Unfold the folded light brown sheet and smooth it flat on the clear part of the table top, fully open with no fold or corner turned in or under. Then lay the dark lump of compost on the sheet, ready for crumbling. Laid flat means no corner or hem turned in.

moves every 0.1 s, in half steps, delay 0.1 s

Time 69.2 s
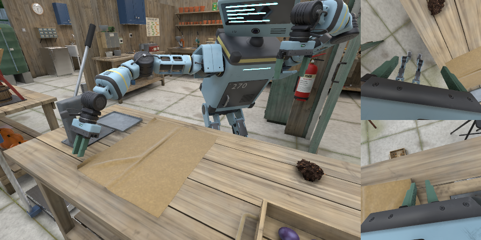C527 R403606386472584453413500550024e454534475 L607546424500600501404500473110e674502462

R528476514
hold
hold
hold
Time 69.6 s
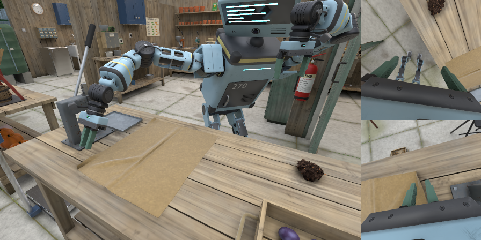C527 R406603388473584453413500550024e455528477 L607546424500600501404500473110e674502462

hold
hold
R500500498
hold
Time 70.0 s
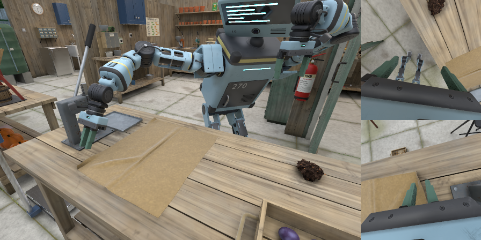C527 R406603388473584453413500550024e455528477 L607546424500600501404500473110e674502462

hold
R505508485505500497494
R510518465510500494485
R511528449514500493500
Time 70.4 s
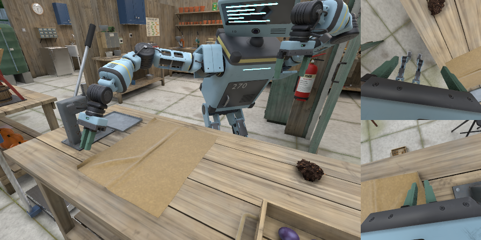C527 R408604384475586456413500550007e455534473 L607546424500600501404500473110e674502462

R512530443514500493493
R508538453514502493500e529620431
R502540462511502494500e546596422
R490534481507500497500
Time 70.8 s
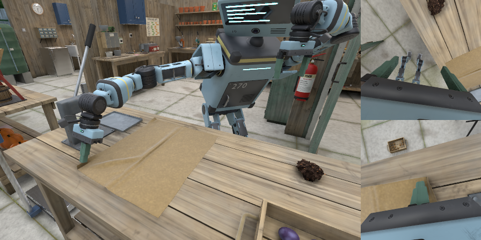C527 R409611375480591464413501550000e458553463 L607546424500600501404500473110e674502462

R472526506
R466510517
R472502514
R484500509
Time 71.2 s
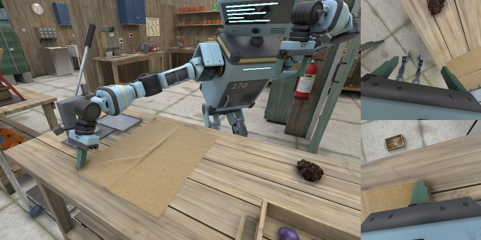C527 R403616376481592466413500550000e464560453 L607546424500600501404500473110e674502462

hold
hold
hold
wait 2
R500504500
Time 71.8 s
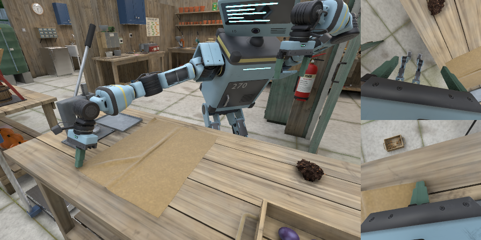C527 R403616376480592466413500550000e464560453 L607546424500600501404500473110e674502462

R498508498
R498510498
R500510500
R500500500
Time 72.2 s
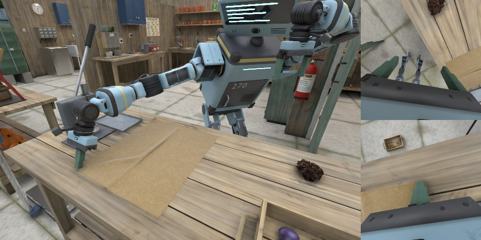C527 R403618376480592466413500550000e465561452 L607546424500600501404500473110e674502462

hold
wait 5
R500502500
hold
R500504500
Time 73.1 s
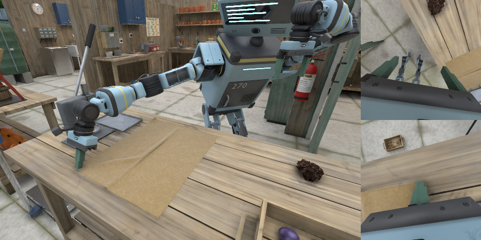C527 R403618376480592466413500550000e465561452 L607546424500600501404500473110e674502462

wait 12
R504480509
R510460519
R523464536505500497500
R536482551512498492500
